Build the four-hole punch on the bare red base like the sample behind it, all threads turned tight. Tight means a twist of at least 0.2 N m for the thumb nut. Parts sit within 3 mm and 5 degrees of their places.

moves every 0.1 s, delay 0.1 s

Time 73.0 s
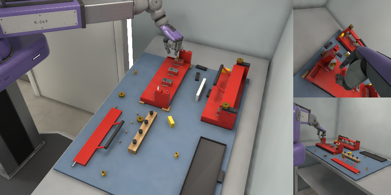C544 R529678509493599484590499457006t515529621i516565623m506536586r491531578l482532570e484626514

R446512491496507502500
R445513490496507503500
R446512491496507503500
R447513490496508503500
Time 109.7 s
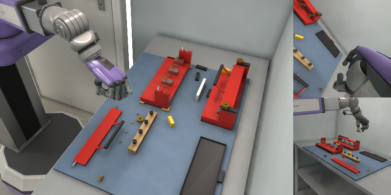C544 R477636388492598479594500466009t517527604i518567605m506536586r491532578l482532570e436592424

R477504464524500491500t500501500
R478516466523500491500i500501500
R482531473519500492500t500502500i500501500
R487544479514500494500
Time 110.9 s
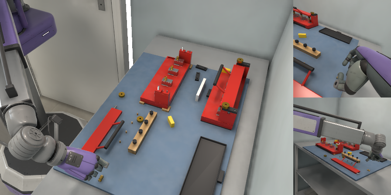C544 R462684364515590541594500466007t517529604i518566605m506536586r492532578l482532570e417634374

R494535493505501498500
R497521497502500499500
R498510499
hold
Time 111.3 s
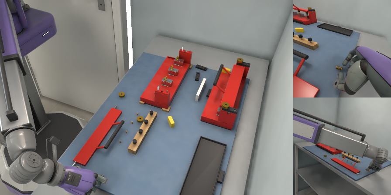C544 R460697362517587547594500466007t517529604i518566605m506536586r492532578l482532570e414649367

hold
hold
R503502502
R506505502500501500500
R509510503
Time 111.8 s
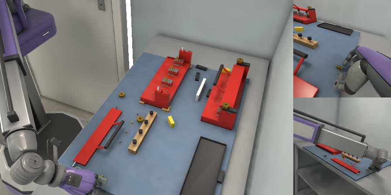C544 R461698362517587547594500466007t517529604i518566605m506536586r492532578l482532570e414650367

R511512504
R510510504
R507506502
R503503501
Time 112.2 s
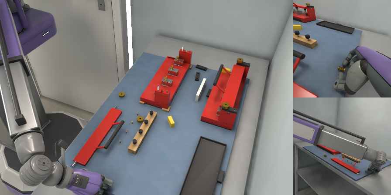C544 R465703363518587547594500465007t517529604i518566605m506536586r492532578l482532570e418654368

hold
hold
hold
Rt500503500i500497500
Rt500505500i500496500
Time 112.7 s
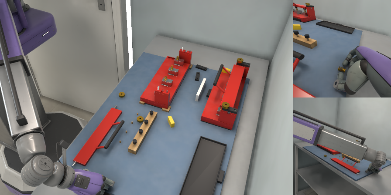C544 R465703363518587547594500465007t518529604i518566605m506536586r492532578l482532570e418655368

hold
Ri501496499
Rt500502500i501495499
Rt500502500
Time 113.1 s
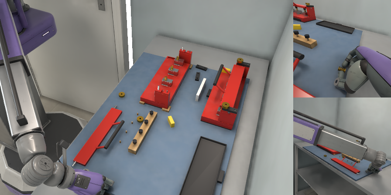C544 R465703363518587547594500465000t518533604i519561604m506536586r492532578l482532570e419655368

Rt499503500i500496499
Rt499503500i500496499
Rt499500499i500499499
R500500500500499500500t500502498i501497498m500499496r500499496l501500497
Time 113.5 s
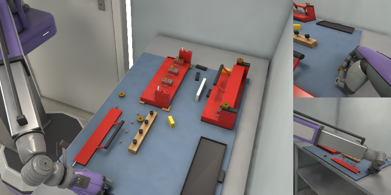C544 R465703363518587547594500465000t518535604i519558604m506536586r492532578l482532570e419655368

Rm500498496l502499496
Rt500504499i501496499m500498496r500499496
Rt500502500i500498500m500498496r500499496l501499496
Rt500501500m500498496r500499496
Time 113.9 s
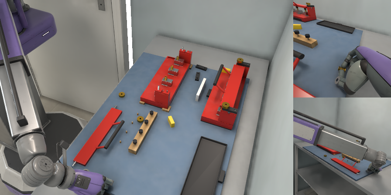C544 R465703363517587547594500466000t518536603i520557603m506534582r492531575l483531566e419655368

Rm500499497r500499496
Ri500497498m500500498r500499496l500501499
R499498501r500500497
R499494501499499501500
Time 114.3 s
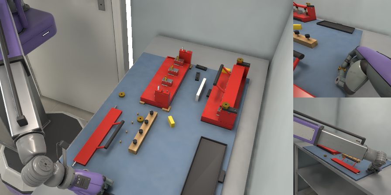C544 R465703363517587547594500466000t518536604i519558604m506533578r492529571l483531563e419655368

R500488501495497502500
R502483502488494504500t499502499i500497499l501500501
R502482504481491505500
R502487506475487506500
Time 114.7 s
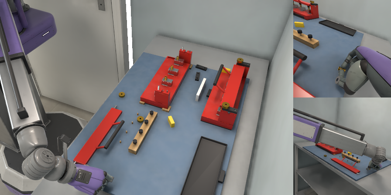C544 R465699363511592537596500471000t518536604i519557603m506533578r492530570l483531563e420650370

R502493507471485506500
R501497507469485505500
R501498507469485504500
R501498507469485502500
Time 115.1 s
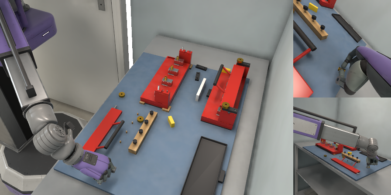C544 R466697364501600504599499489000t518537604i519557603m506533578r492530570l483531563e424642382

R500499507469485500500
R499500507469485498500
R498501506469485496500
R498501505470485495500
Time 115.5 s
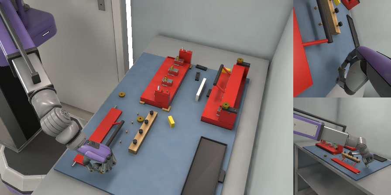C544 R466696365506590456599500514000t518537604i519557603m506533578r492530570l483531563e423643398

R498502505471485494500t500502498
R499504505474486493500
R498506503479490494500
R498506501487494496500
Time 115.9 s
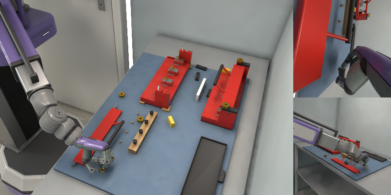C544 R466697366525566429594500533000t518537604i519557604m506533578r492530570l483531563e416651409

R499504500494497498500
hold
R499500500
R499500500
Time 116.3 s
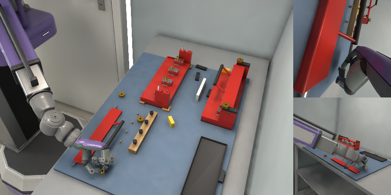C544 R466698366529559425593500536000t518537604i519557604m506533578r492530570l483531563e414656411

hold
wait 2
R500502501498500500500
R500504501497500500500
R500505501496500501500
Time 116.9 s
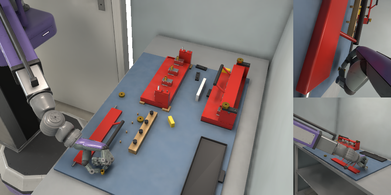C544 R466699366529558424593501536000t518537604i519557604m506533578r492530570l483531563e414656411

R500505500497499501500
hold
R499501500499500500500
hold
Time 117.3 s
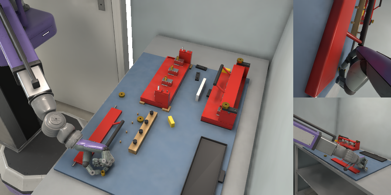C544 R466700366529556423593503537000t518537604i519557604m506533578r492530570l483531563e414659412

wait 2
Rt500501499i500498499r500500499
R500499500500499500500t501500500i500500501r500500499l499500500
Rt500499500i500501500r499500500l499500500
R500499500500500500500r499500500l501500500
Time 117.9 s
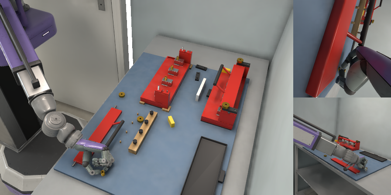C544 R466700366529556422593503537000t518537604i519557604m506533578r492530570l483531562e414659412

Rt500498500i500502500r500500501l501500501
Rt500495502i499505501m500501503r500501503l500501502
R499494500t500492500i499508501m500502504l500500502
R499488500t499491501i498510501m500502505r500501503l500500502
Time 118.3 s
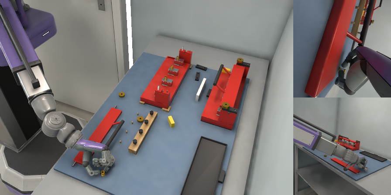C544 R466700366529556422593503537000t518533605i519561605m506534580r492530572l482531564e414659412

R499484500t499493499i499508500r500501503l500501502
R500485500m500501503l500501502
R500491501i500502500m500501503r500500503l500501506
hold
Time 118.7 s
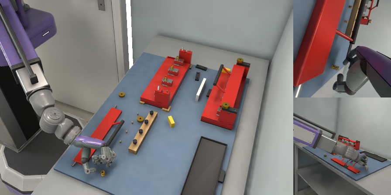C544 R466695366529556422593503537012t517525604i517570605m506536584r492531576l482532566e413654412

hold
Rm500500501
hold
Rt500500501i499501502
Rt501495507i498508509
Rt502484515i498520514
Rt499473516i498526511
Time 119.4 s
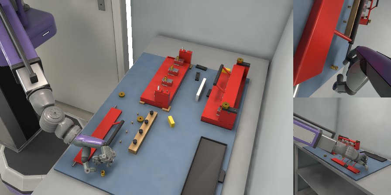C544 R466694366529556422593503537015t517524606i516573609m506536587r492531578l482532570e413654412

Rt499472511i500521505
Rt499482504i501511500
Rt501490500i501506498
Rt499496500
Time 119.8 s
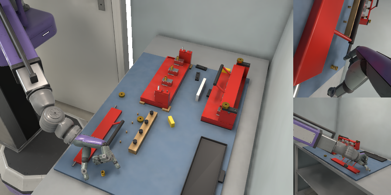C544 R466694366529556422593503537059t517494623i515600620m506536587r492531578l482532570e413654412

Rt497498499
R499497500501501500500t498504500i500496501
R499494500502501501500t499508500i500492502
R500490500507500503500t500510500i500491503
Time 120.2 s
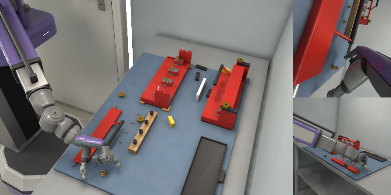C544 R466694366529556422593503537063t516491622i516602619m506536587r492531578l482532570e413653412

R500487500515500505500t499511500
R499487499523500508500t499511500i499495501
R498489499529501510500t499511500i499493501
R498492499531502510500t500509500i500491502
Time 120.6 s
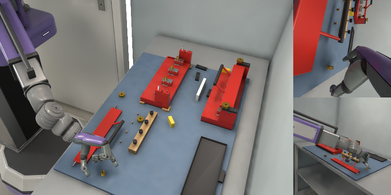C544 R466690367525571434593502537045t515504622i515593622m506536587r492531578l482532570e416645407

R498495499530502510500t500507500i500492501
R499498499523501507500t500505500i500492501
R499501499515501504500t500504500i500491500
R500502500507500502500t500504500i500489500
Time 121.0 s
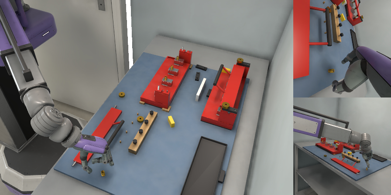C544 R465689367513592464593501536031t515513622i515584623m506536587r492531578l482532570e421636392

R500501500t500505500i500491500
Rt500507500
Rt500507500i500494500
Rt500506500i500495500
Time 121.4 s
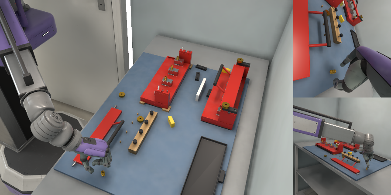C544 R465690367510596472593500536019t515520622i515572623m506536587r492531578l482532570e422636389

hold
Rt500505500i500498500
Rt501505498i501494499
Rt501513496i502487497m500499497r500499497l501500498
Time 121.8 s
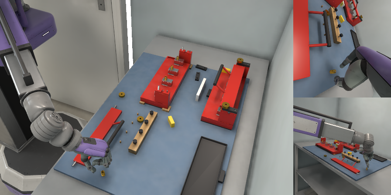C544 R465690367510596472593500536010t515526622i515567623m506536587r492531578l482532570e422637389

Rt500501500i500501500m500501500r499500500l500500501
Rm500500501
Rr500500501
R499500501500499500500m500500501
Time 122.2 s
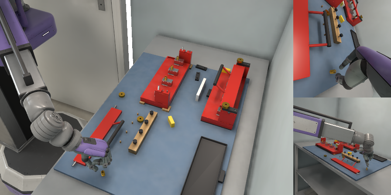C544 R465690367510596472593500536003t515531621i516563622m506536586r491531578l482532570e422637389

Rl501501500
Rr500500499
R500499500
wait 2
R500502500
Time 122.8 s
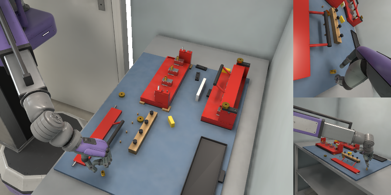C544 R465690367511596473593500537007t515529622i515566623m506536587r491531578l482532570e422637389

R500507500500501500500
R500513500
R500516500
R500514499
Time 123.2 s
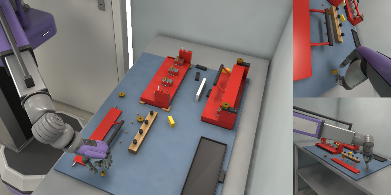C544 R465693367510596473593500536007t515529622i515566623m506536587r491531578l482532570e422639389

R500509500
hold
hold
R499499500
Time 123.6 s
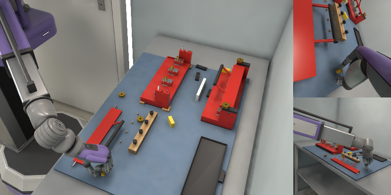C544 R465697367510596472593500536007t515529622i515566623m506536587r491531578l482532570e423643388

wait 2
Rt500504500
Rt500505500i500498500
Rt500505500
Rt500505500
Rt500504500i500497500
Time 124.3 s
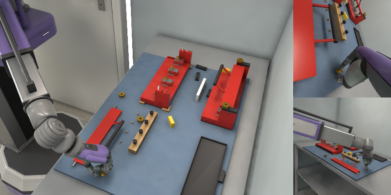C544 R465697367510596472593500536002t515533622i515565623m506536587r491531578l482532570e423643388

Rt500504500i501495499
Rt500504500
Rt500502500i500499500
Rt500504498i500498500m500500498r500500498
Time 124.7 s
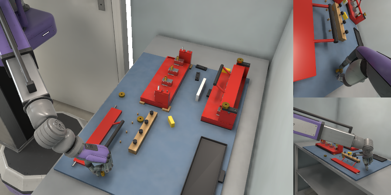C544 R465697367510596472593500536000t515537622i516561622m506536587r491531578l482532570e423643388

Rt501506497i501495499m500498496r500499496l501499496
Ri501494499m500498496
Rm500498496r500499496l501499496
Rm500498496r500499496l501499496
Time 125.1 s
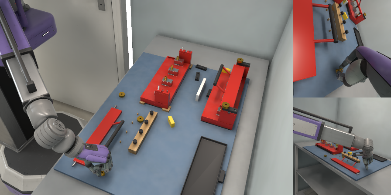C544 R465697367510596472593500536000t515538621i516561622m506535584r492531576l482532567e423643388

R500499500500499499500m500498496r500499496
Rt500506498m500499496r500499496l501500497
Rm500499496r500499496
R499500501
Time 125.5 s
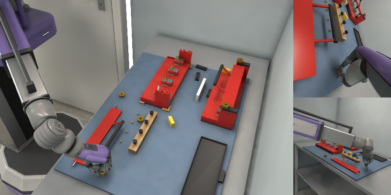C544 R465697367511595473593499537000t515538622i516560622m506533580r492529571l483531563e422643388

Rt501506498m500500497r500500497
hold
hold
R501495502
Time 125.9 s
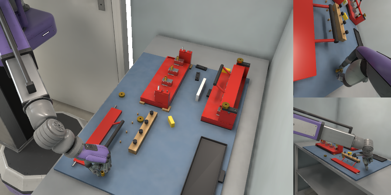C544 R465697367511595473593499537000t515538621i516560622m506533576r492529569l483531561e422643388

R502489505500501500500
R507481515500504500500
R513475525500507500500
R520470535500509500500
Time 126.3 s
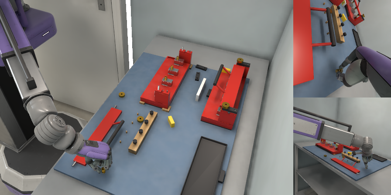C544 R466695368511596473593500536000t515538622i516560622m506533576r492529569l483531561e423640391

R523469541500510500500
R524468544500511500500
R524468544500511500500
R525468544500511499500
